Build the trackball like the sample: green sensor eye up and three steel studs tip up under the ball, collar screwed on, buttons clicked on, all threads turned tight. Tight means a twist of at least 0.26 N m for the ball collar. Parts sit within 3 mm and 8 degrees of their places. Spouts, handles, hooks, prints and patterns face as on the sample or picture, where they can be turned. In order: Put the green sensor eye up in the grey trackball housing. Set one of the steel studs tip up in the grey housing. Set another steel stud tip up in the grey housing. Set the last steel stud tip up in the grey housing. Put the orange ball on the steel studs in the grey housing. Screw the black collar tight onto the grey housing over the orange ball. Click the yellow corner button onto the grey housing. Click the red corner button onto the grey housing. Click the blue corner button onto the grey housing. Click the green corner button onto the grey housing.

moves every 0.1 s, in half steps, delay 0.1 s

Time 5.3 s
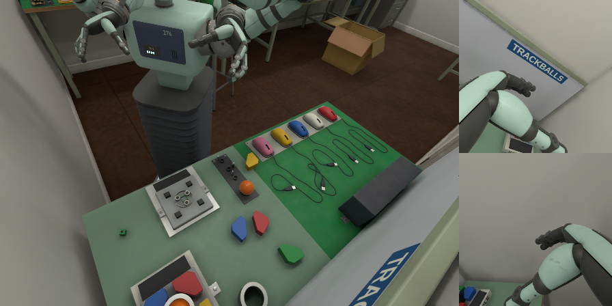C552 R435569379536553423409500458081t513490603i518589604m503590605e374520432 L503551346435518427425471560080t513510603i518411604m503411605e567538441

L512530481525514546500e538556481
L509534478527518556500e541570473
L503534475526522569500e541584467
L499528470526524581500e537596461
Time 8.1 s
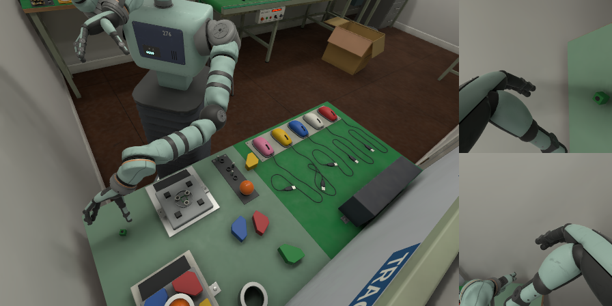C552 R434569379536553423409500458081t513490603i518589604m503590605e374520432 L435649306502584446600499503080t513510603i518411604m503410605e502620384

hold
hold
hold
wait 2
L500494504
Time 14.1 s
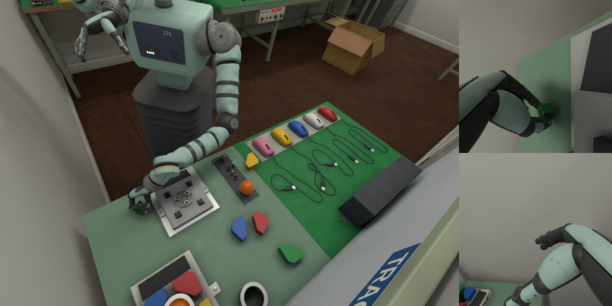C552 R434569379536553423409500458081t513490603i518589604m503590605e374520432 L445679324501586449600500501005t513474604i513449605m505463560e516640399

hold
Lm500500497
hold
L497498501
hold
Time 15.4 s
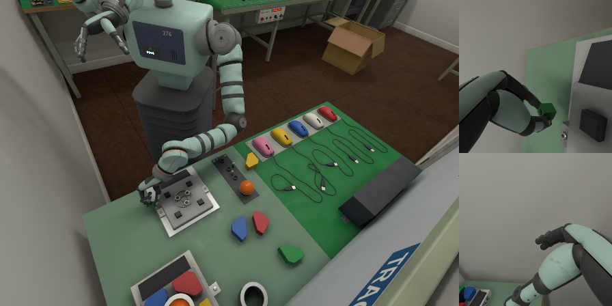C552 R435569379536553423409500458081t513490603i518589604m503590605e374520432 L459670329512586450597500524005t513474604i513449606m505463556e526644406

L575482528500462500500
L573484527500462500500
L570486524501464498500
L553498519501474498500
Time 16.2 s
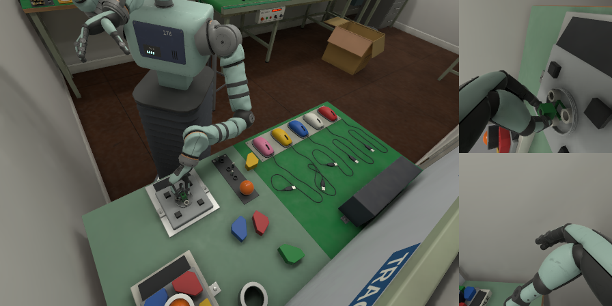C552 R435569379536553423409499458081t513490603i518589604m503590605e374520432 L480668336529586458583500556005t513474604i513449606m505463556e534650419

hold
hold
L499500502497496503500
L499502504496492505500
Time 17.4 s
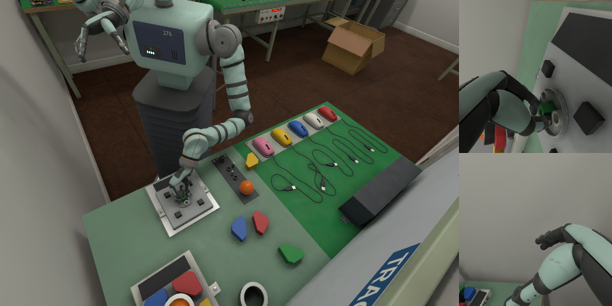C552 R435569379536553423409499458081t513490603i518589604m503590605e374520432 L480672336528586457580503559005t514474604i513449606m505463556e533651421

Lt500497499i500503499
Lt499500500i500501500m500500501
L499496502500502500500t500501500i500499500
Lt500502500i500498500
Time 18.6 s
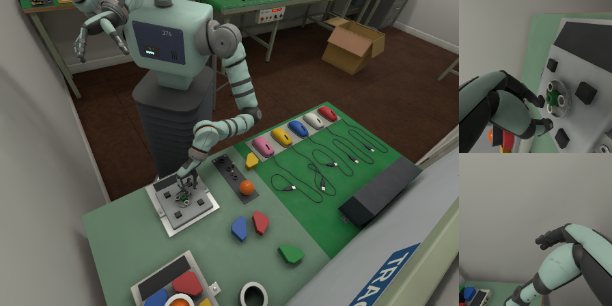C552 R434569379536553423409500458081t513490603i518589604m503590605e374520432 L490664344522586454589502546012t513478604i513443606m505464561e548646426

L586492565503534499500e599450565
L586492565503536499500
L584494564503536499500
L582494563503534499500e575426566
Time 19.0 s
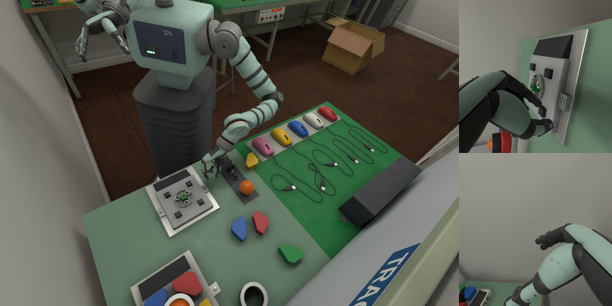C552 R435569379536553423409499458081t513490603i518589604m503590605e374520432 L509663357509587451598501521013t513479604i513443606m505464562e569632440

L578492559503532499500e555436563
L569494553503528499500e538448556
L549506539501520498500
L526516521501510498500
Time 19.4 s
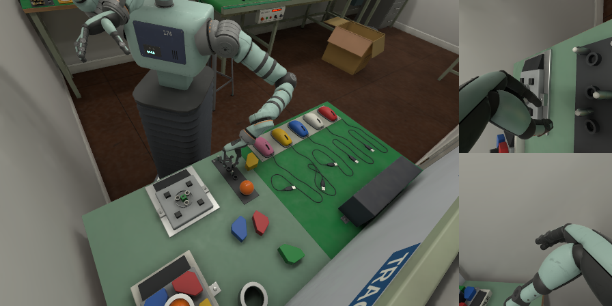C552 R435569379536553423409499458081t513490603i518589604m503590605e374520432 L523663368500587451600501501013t513479604i513443606m505464562e578622452

L510512508
hold
L499498502
hold
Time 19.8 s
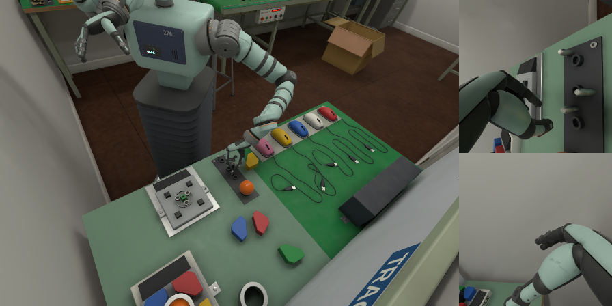C552 R435569379536553423409500458081t513490603i518589604m503590605e374520432 L525665369500587451600500500013t513479604i513443606m505464562e578622453

L499500504500502500500t500498500i499502499
L499512504t500496500i500505499
L499524502t500498500i500501500
L499532502t500498500i500503500
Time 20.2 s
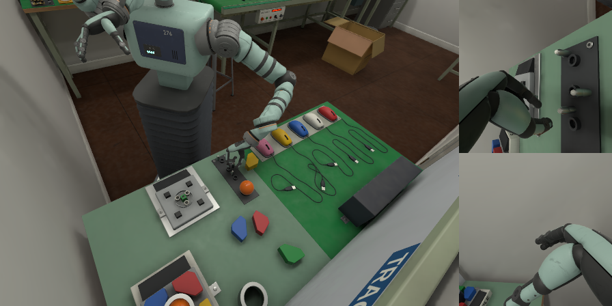C552 R435569379536553423409499458081t513490603i518589604m503590605e374520432 L525669369499587451600500499008t513476604i513446605m505464562e577624454

L499536504t500501500i500499500
L497530503501498498500
L497522501501494498500
L499510502
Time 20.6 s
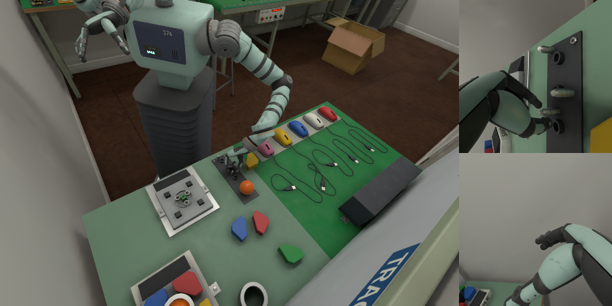C552 R435569379536553423409499458081t513490603i518589604m503590605e374520432 L525676369501588452600500501009t513477604i513445605m505464562e574628454

hold
hold
hold
L497496501500502500500t500495500i500504500
L497498501500504500500
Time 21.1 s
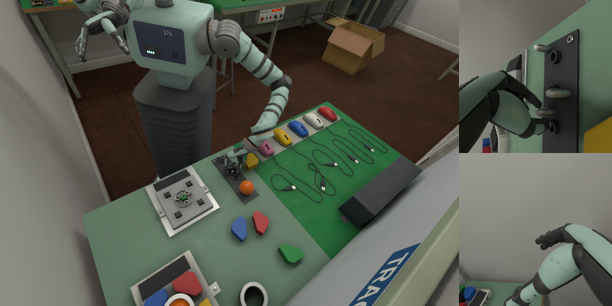C552 R435569379536553423409499458081t513490603i518589604m503590605e374520432 L525676369501588452600500501009t513476604i513446605m505464562e574628454

L499498502i500504500
L499496502500502500500t500496500i500504500
L499496504t500496500i500504500
Lt500496500i501504500
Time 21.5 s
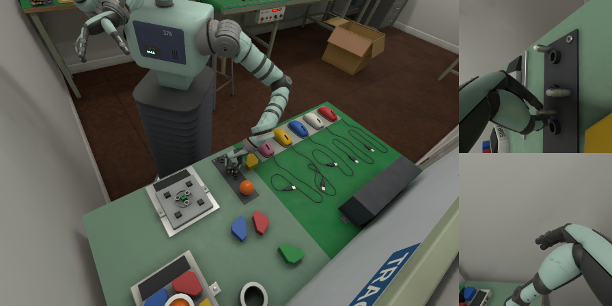C552 R435569379536553423409499458081t513490603i518589604m503590605e374520432 L525676369500588452600500499002t513471605i513450606m505464562e574628454

Lt500497499i500503499
Lm500500498
L499496502t501495498i501506498m500500497
L499484502
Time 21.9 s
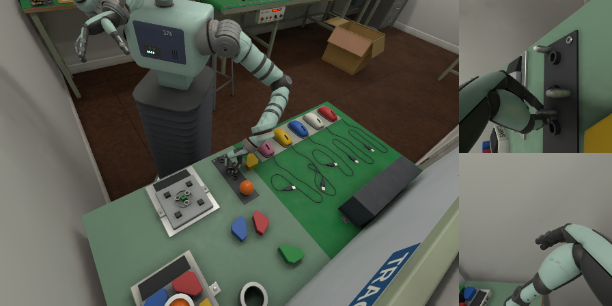C552 R435569379536553423409499458081t513490603i518589604m503590605e374520432 L525676369500588452600500499001t513471604i513451605m505463561e574628454

L496470500498502499500m500500497
L477466488498506499500
L457466474500512500500
L438472460500518500500
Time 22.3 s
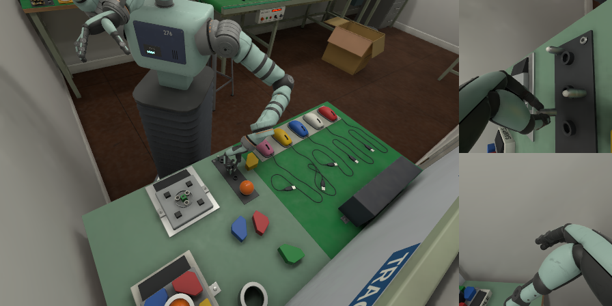C552 R435569379536553423409499458081t513490603i518589604m503590605e374520432 L520670366497587452600500494001t513471604i514451605m506463558e575626448

L427480451500524500500
L419484448500526500500e461522409
L418484448500524500500
L417482450499524502500
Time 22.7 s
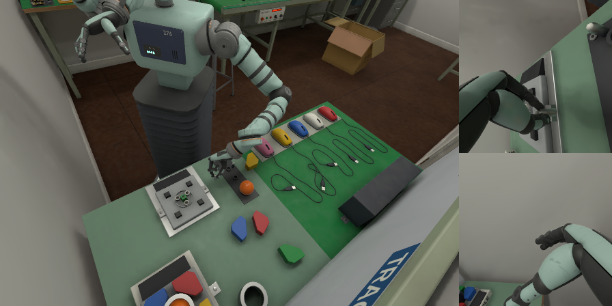C552 R435569378536553423409499458081t513490603i518589604m503590605e374520432 L503667355489588453597499476001t513471604i514451605m506463558e568629428

L420482451499524502500
L425482455500524500500
L434486461498520499500
L455500473498512499500
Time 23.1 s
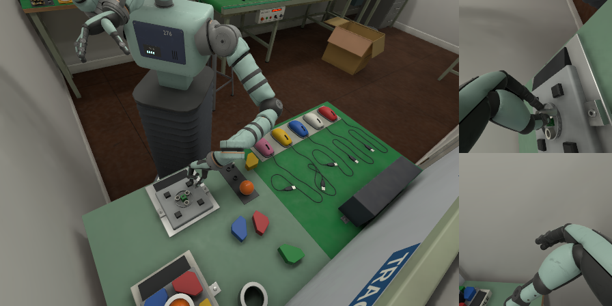C552 R435569379536553423409499458081t513490603i518589604m503590605e374520432 L486665344481588456591500459001t513471604i514451605m506463558e556630411

L477512487500506500500
L493508497
L497500503
L499498504
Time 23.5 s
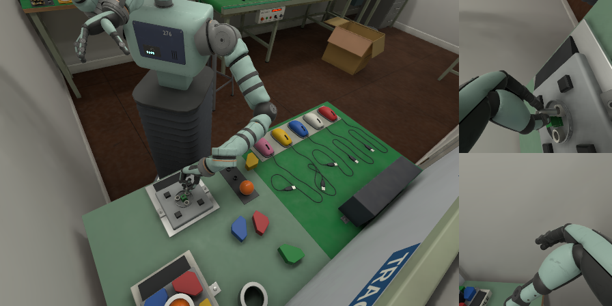C552 R435569379536553423409499458081t513490603i518589604m503590605e374520432 L483667342479588457590500457001t513471604i514451605m506463558e552631409

hold
hold
L497500501499500502500
L497506503501500503500
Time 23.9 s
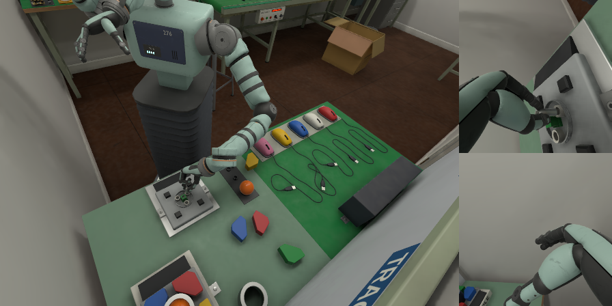C552 R435569379536553423409499458081t513490603i518589604m503590605e374520432 L483667342479587456590500457001t513471604i514451605m506463558e552631409

L499508504
L499508502
L499508502
L499508502
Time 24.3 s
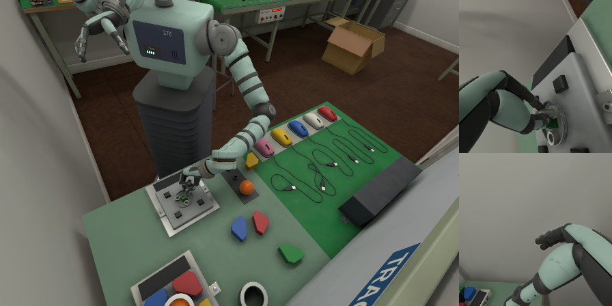C552 R435569379536553423409499458081t513490603i518589604m503590605e374520432 L483670342478588457590501457001t513471604i514451605m506463558e551632409

hold
hold
hold
Lt500497500i500502500
L499496504500502500500t499500500i500500501
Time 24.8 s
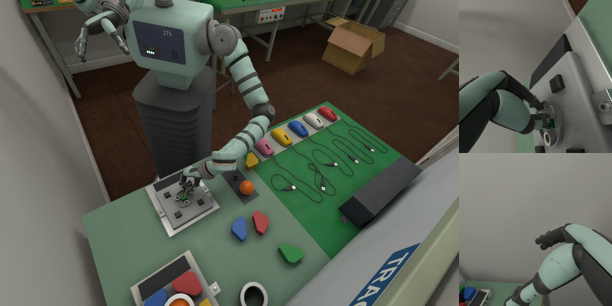C552 R435569379536553423409499458081t513490603i518589604m503590605e374520432 L483671342478588457590501457001t513471604i514451605m506463558e551633409

Lt500501500i500499500
Lt500502499i500499499
L497498501500502500500t501502500i500498499
L497494501t501503500i500497500
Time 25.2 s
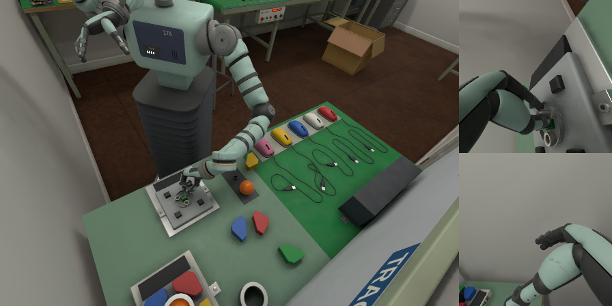C552 R435569379536553423409499458081t513490603i518589604m503590605e374520432 L483671342478588457590501456003t513473604i513450605m506463558e551633409

L499480502t500508500i499491500m500500502
L501464507t500510500i500489500
L510460523500504500500i500491500
L523466544501510498500t500505500i500495500m500500502
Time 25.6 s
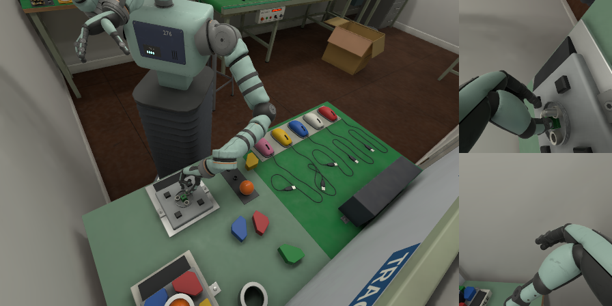C552 R435569379536553423409499458081t513490603i518589604m503590605e374520432 L484666343477588458589501455016t513481604i513440605m506463559e554630409

L539482565501514498500m500500503
L549498582500516500500
L552504590500520500500e551492566
L554504591501520498500e549488567
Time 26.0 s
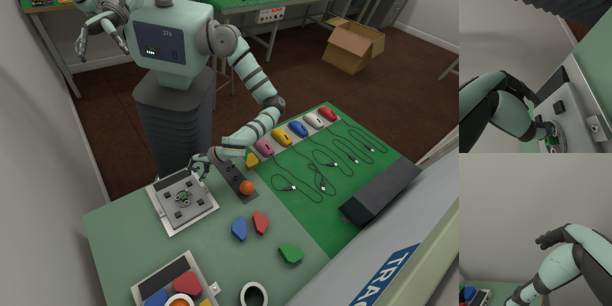C552 R435569379536553423409499458081t513490603i518589604m503590605e374520432 L493663358474588460584500446021t513484604i513437605m506464562e565627421

L552504590503520499500
L551506589503520499500
L548506584503518499500
L545506576501518498500
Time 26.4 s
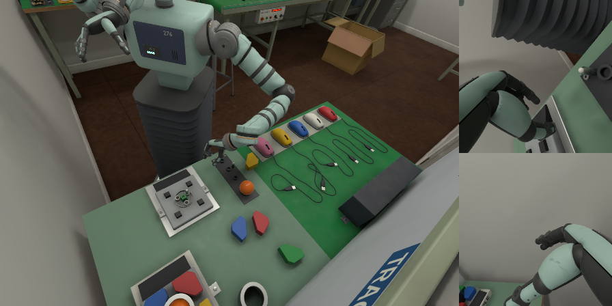C552 R435569379536553423409500458081t513490603i518589604m503590605e374520432 L504665377469588465575500434021t513484604i513437605m506463562e575622436

L530514553501512498500
L515520527503506499500
L504512512
hold
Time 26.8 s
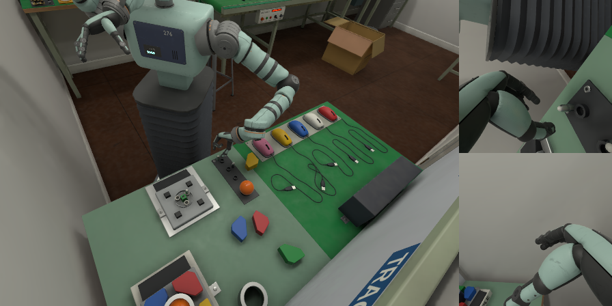C552 R435569379536553423409499458081t513490603i518589604m503590605e374520432 L510668387467589468570500429021t513484604i513437605m506463562e577620442

L499498502
hold
L499500504t500497500i500503500
L499508504t500495500i500505500
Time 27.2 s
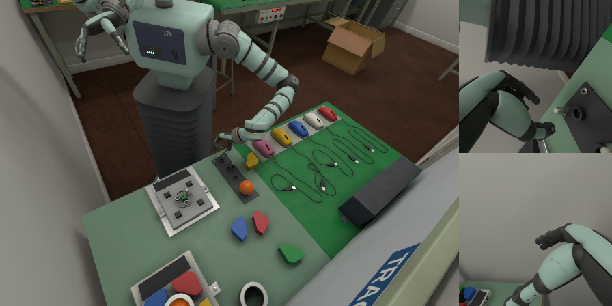C552 R435569379536553423409500458081t513490603i518589604m503590605e374520432 L510668387467589468570500429021t513484604i513437605m506463562e577621442

L497518501t500495500
L497522501498500499500t500496500i500505500
L499524502t500496500i500505500
L499522502t500496500i500505500
